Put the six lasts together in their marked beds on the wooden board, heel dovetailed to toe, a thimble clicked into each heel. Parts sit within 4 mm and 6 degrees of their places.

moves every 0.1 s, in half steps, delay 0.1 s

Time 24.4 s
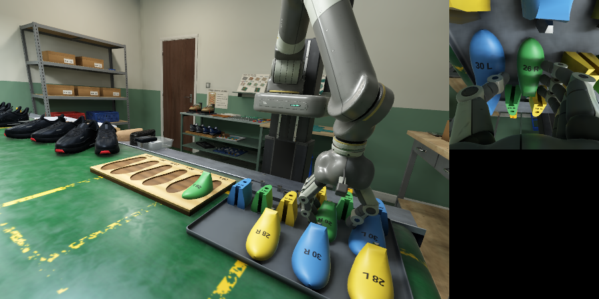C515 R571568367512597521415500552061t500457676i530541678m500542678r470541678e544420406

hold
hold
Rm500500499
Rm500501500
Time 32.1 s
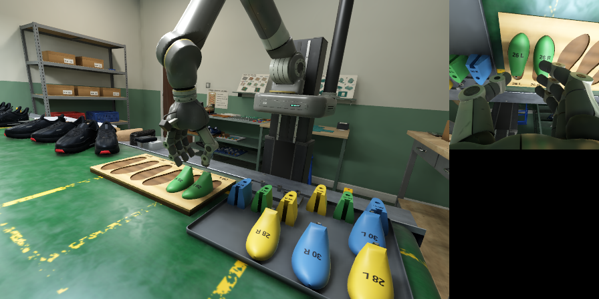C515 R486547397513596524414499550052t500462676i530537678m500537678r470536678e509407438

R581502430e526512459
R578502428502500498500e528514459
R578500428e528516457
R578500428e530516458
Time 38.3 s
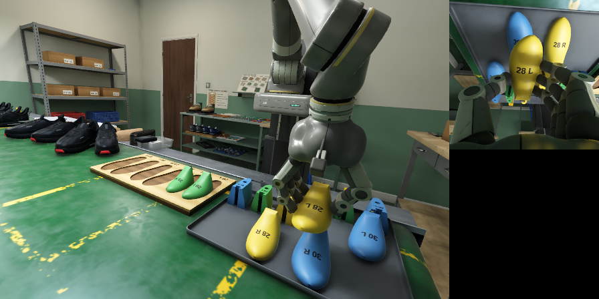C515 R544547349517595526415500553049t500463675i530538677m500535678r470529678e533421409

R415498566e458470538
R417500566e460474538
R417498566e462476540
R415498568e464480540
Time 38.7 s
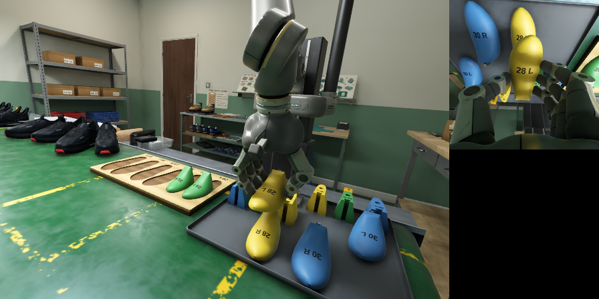C515 R526547363517595526415501553049t500463675i530538677m500535678r470529678e523415418

R415498566e466482540
R415498568e466484538
R417498566e466486538
R415498566e466490538
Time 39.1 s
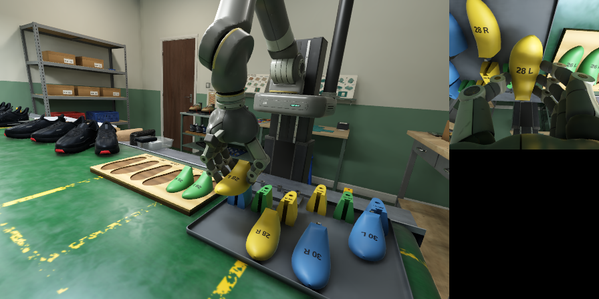C515 R507547378516595526415500553049t500463675i530538677m500535678r470529678e515411427

R415500568e468492538
R415498566e470492538
R417498566e470494538
R417498566e470498538
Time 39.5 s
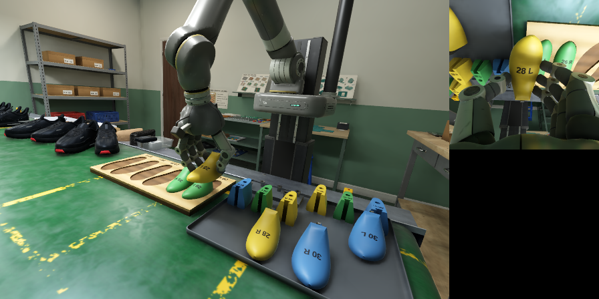C515 R489547393517595526415500553049t500463675i530538677m500535678r470529678e508409436

R417500568e470500536
R415498566e472502535
R417498566e472504535
R417500566e470508534
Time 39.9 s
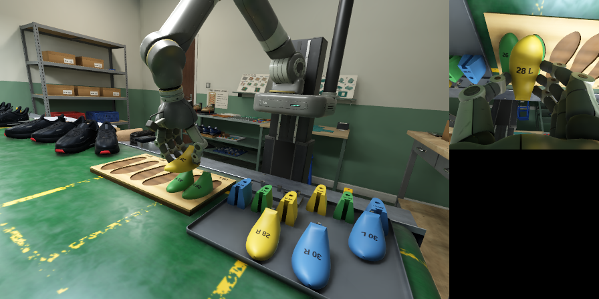C515 R470547408517595526415500553049t500463675i530538677m500535678r470529678e501410444

R417500566500500502500e470510532
R421508562e469516530
R444536545
R469562526
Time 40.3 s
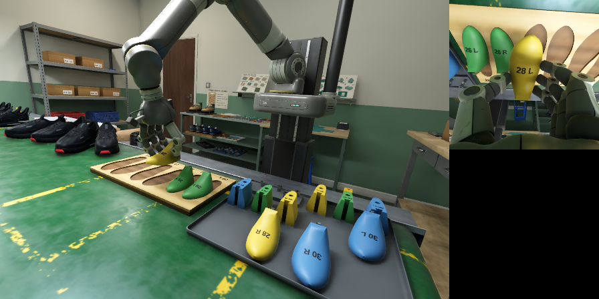C515 R454550421516595526415500553049t500463675i530538677m500535678r470529678e494414450

R486562509
R498546500
R502524500
hold
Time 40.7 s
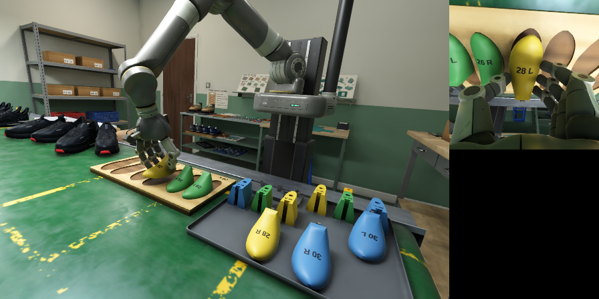C515 R452561422516595526415500553049t500463675i530538677m500535678r470529678e490421448

hold
hold
hold
R498510498502502498500
R496522498504504496500
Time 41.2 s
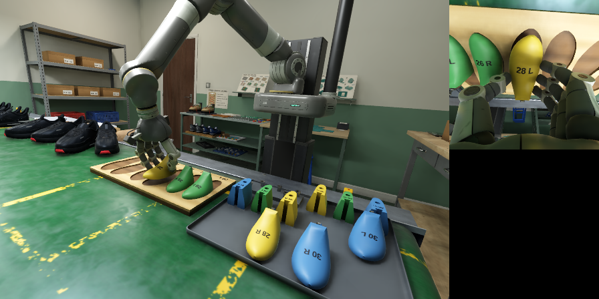C515 R452561422516595526415500553049t500463675i530538677m500535678r470529678e490422447

R496526500
R498520500
R500510500
hold
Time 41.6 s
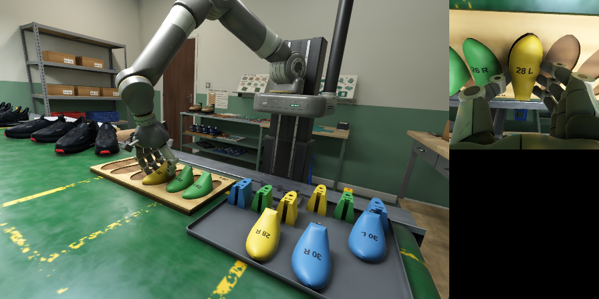C515 R452566422518594528416500554049t500463675i530538677m500535678r470529678e488426446

hold
R500504500t500515497i500492499m500492499r500492499
Rt500501500i500500501m500500501r500499500
Rt500498500i500502500m500502500r500501500
Rt500497499i500503500m500503499r500503499
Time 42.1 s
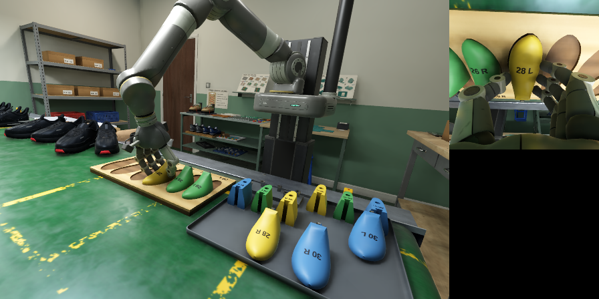C515 R452566422517595527416500554051t500461676i530538677m500535678r470530678e488426446

hold
Rt500499500m500502500r500502500
Ri500504501
Rt500501500
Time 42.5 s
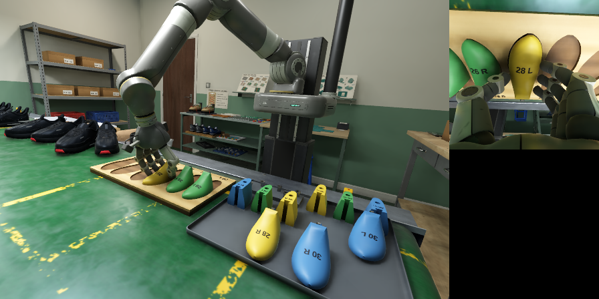C515 R452566422518595527416500554056t500459675i530538677m500538678r470532678e488426446

R500492500t500501500i500505501
R500476500
R500452500i500501500r500505500
R502426498t500500501i500497500r500506500e521452519
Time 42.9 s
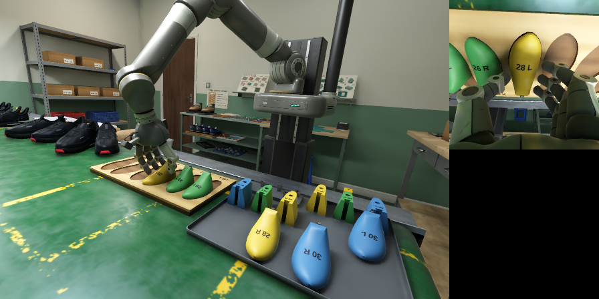C515 R452561422518595527416500554055t500460675i530543678m500538678r470533678e490423447

R515420485m500501500e527450515
R538438462
R559466441t500499500
R571488430500498500500r500501500
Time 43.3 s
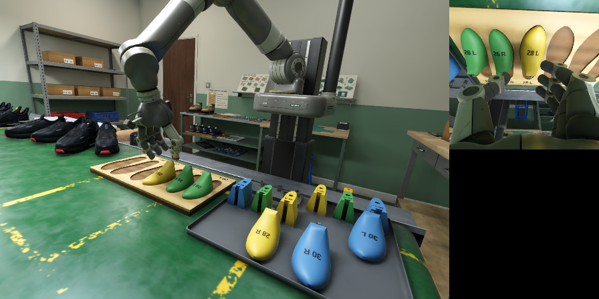C515 R459547414518595527416500554056t500460676i530540678m500539678r470538678e497413446

R575500428
R573500428
R573502428e522502465
R573502428e522504467
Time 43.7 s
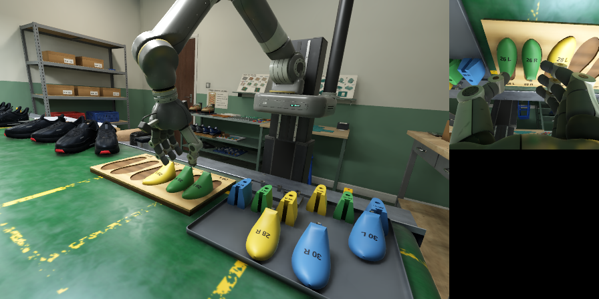C515 R475547398517595527416500554057t500459676i530540678m500539678r470539678e503413438

R573502428e524506465
R573500428
R574500426498500500500
R575502428
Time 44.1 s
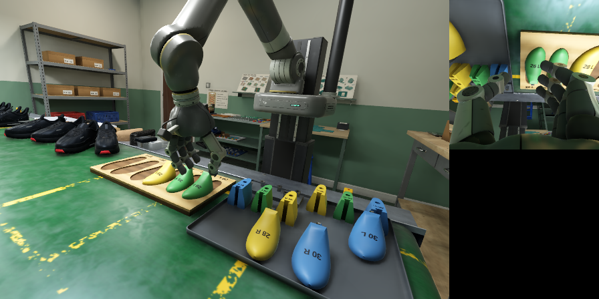C515 R492547382517595527416500554057t500459676i530540678m500539678r470539678e509414429

R573502428
R571502428
R573504428e528522463
R575508428e528526461
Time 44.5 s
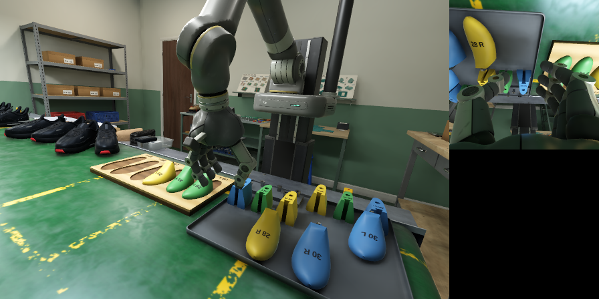C515 R508548366517595527416500554057t500459676i530540678m500539678r470539678e516418420

R571510430498498502500e530528458
R569514432
R557516443
R540512460
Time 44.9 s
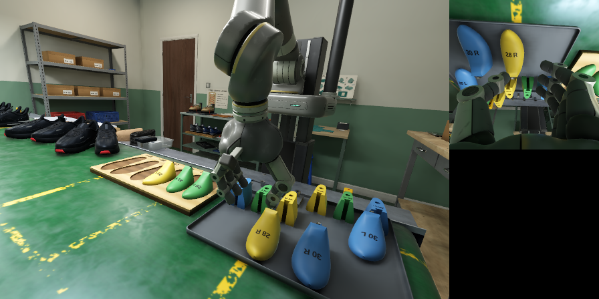C515 R522551352516595527415499553057t500459676i530540678m500539678r470539678e523425411

R523508479
hold
hold
R498500500
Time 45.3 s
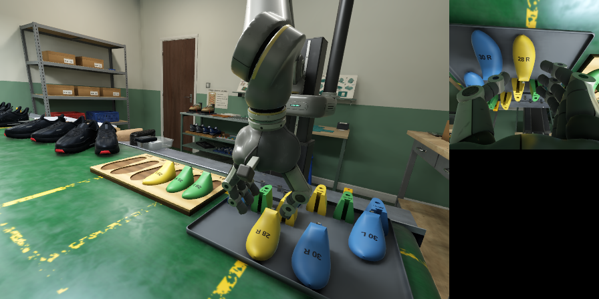C515 R525552349516595526415499553057t500459676i530539678m500539678r470539678e525427409

hold
hold
R504514508t500497500i500503500m500504500r500504500
R509534518
R513554521t500497500m500503500
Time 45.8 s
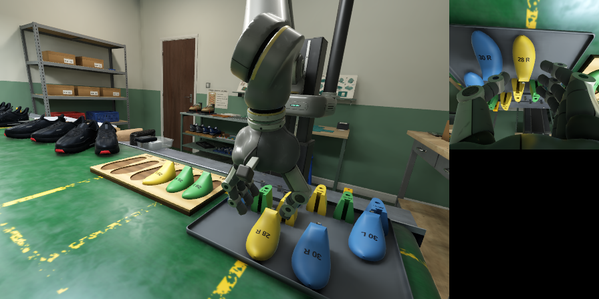C515 R526554350516595526415500553059t500458676i530540678m500540678r470540678e525428409

R513566519
R509560514
R504544508
R500522504
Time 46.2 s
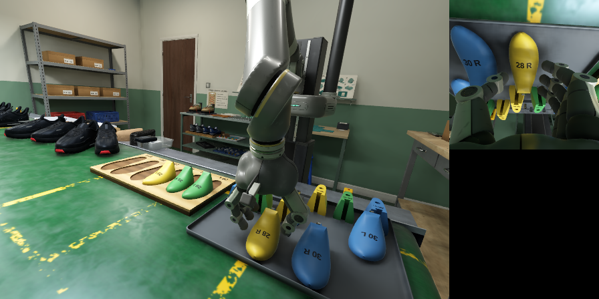C515 R528567353516595527415500553063t500456676i530542678m500542678r470542678e524434406

hold
R500500500
hold
Rt500504500i500496500m500496500r500496500
Rt500505500m500495500r500495500
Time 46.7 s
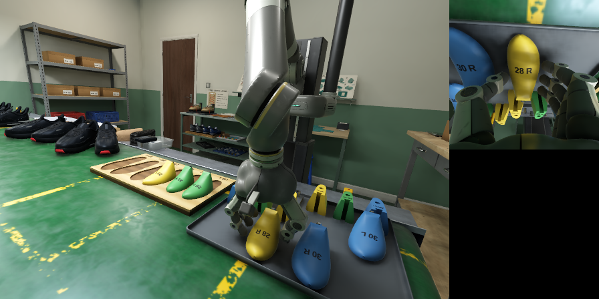C515 R528569354516595526415500553063t500456676i530542678m500542678r470542678e524434406

Ri500496500
Rt500505500i500496500m500495500r500495500
Rt500505500i500496500m500495500r500495500
Rt500501500i500496500
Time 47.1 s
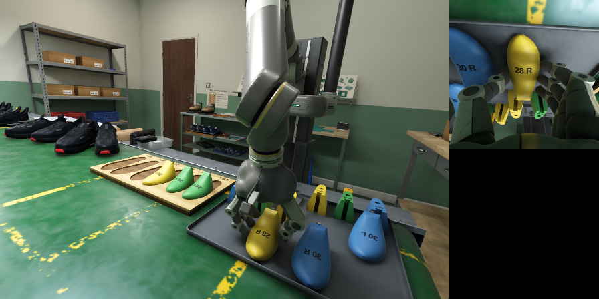C515 R528569354516595526415500553053t500461676i530537678m500537678r470536678e524434406

Rt500499500i500501500m500501500r500495500
Ri500501500m500501500r500495500
hold
Rt500501500r500501500
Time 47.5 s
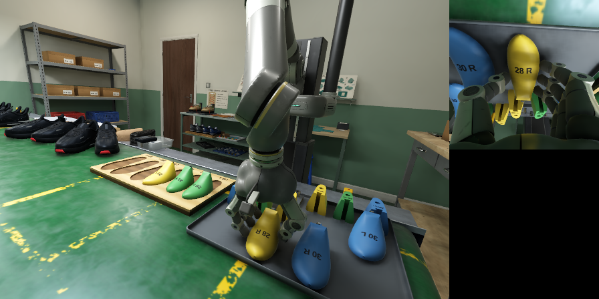C515 R528569354516595526415500553053t500461676i530537678m500537678r470532678e524434406

Rt500511498i500495499m500494499r500496499
Rt500522494i500489498m500488497r500490497
Rt500530490i500485497m500484496r500485496
R500496500t500528491i500485497r500485496
R500490500t500528491i500484497m500484497r500484496
R500480500
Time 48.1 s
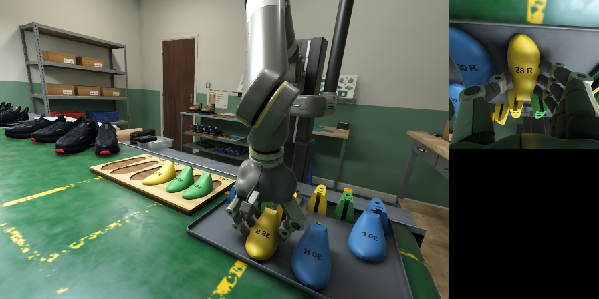C515 R528568354516595526415500553049t500463675i530536678m500536678r470531677e524434406

R500466500e495480512
R500440500m500484496
R494418504
R479416519
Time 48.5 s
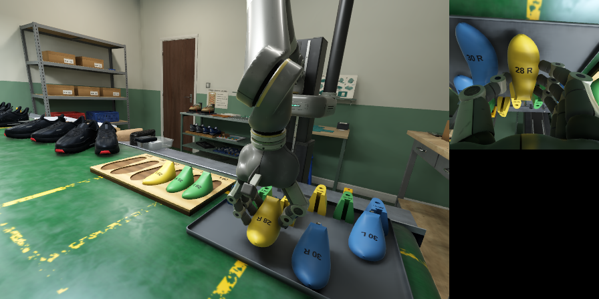C515 R528556354516595526415500553049t500463675i530535678m500535678r470531678e524425410

R456432538
R433462557
R419488568
R415498570e456484542
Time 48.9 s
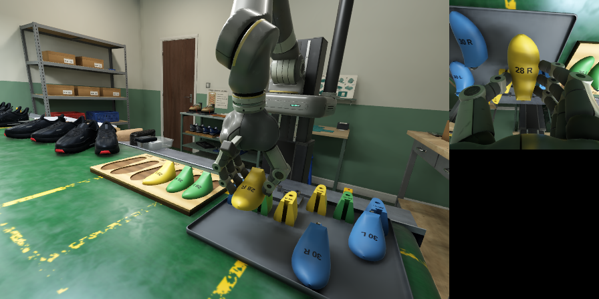C515 R515547365516595526415500553049t500463675i530535678m500535678r470531678e520416420

R415500570
R416500572
R416500572
R418498572
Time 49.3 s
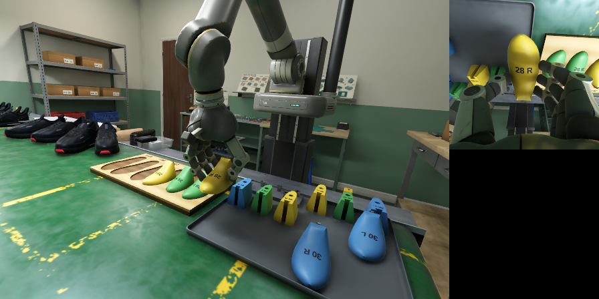C515 R496547381516595526415500553049t500463675i530535678m500535678r470531678e511413429

R416498572
R416498572e464498542
R415500570
R415500570
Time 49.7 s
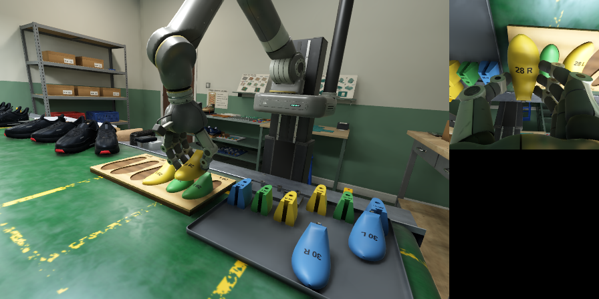C515 R477547397516595526415500553049t500463675i530535678m500535678r470531678e504412438

R417498570
R418498572
R418500572
R416500572e466512540
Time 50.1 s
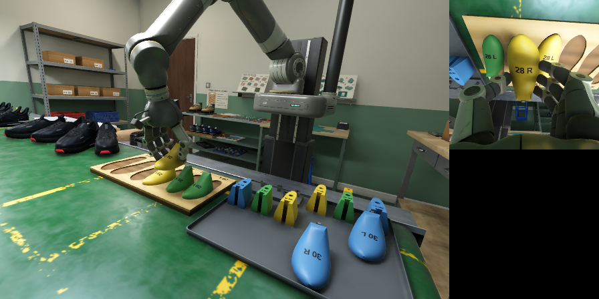C515 R459547413516595526415500553049t500463675i530535678m500535678r470531678e498413446

R415498570
R415498570
R421506568
R442534549
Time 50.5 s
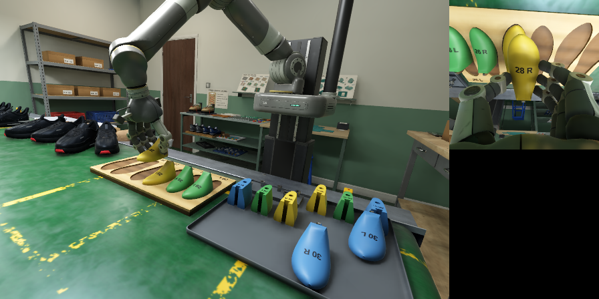C515 R441548428516595526415500553049t500463675i530535678m500535678r470531678e490417453

R465562530
R485564511
R496548502
R502524500
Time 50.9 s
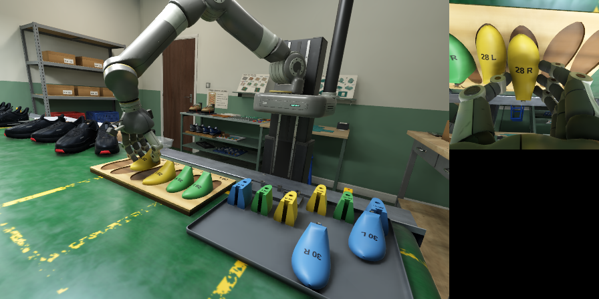C515 R436560432517595526415500553049t500463675i530535678m500535678r470531678e485426453

hold
hold
hold
hold
R500510496502500500500e494512498
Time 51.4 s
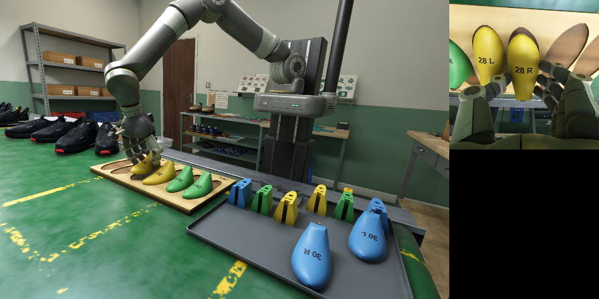C515 R436561432516595526415500553049t500463675i530535678m500535678r470531678e485427453

R500522496506498502500
R500526498
R500520498
R500512500
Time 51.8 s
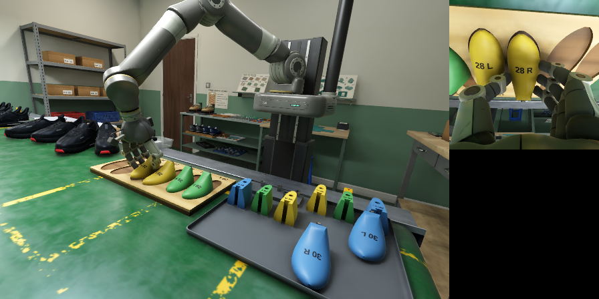C515 R436565432515594529415498552049t500463675i530535678m500535678r470531678e484431451

hold
R500502500
hold
R500502500500500498500t500521494i500488497m500488497r500488497
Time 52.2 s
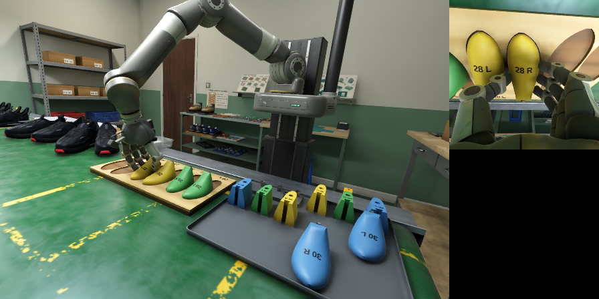C515 R436566432515595529415497552049t500463675i530535678m500535678r470531678e484431451

Rt500507498i500496499m500496499r500496499
Rt500499500i500501500m500501500r500501500
Rt500498500i500502500m500502500r500502500
Rt500498500i500503500m500503500r500503500
hold
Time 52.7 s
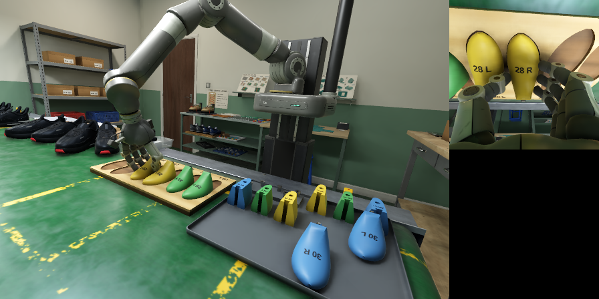C515 R436566432515595529415497552053t500461675i530536677m500537678r470532678e484431451

Rm500501500
Ri500503501
R500500500t500498500
R500484500
R500462500i500503501
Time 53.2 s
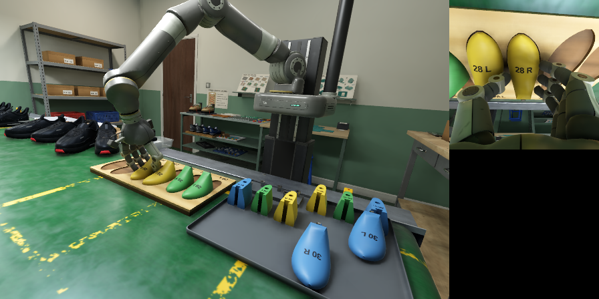C515 R436565432515594529415498552055t500460675i530538678m500538678r470534678e484430451

R504432500t500500501i500501500r500504500
R512414495i500499500
R541428480i500499500
R572458462e536452494
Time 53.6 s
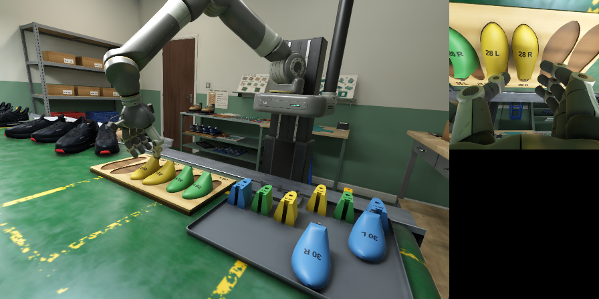C515 R439549430515595528415498552055t500460676i530539678m500538678r470538678e490418452

R590482451502500498500
R594494449
R596500449
R596500449
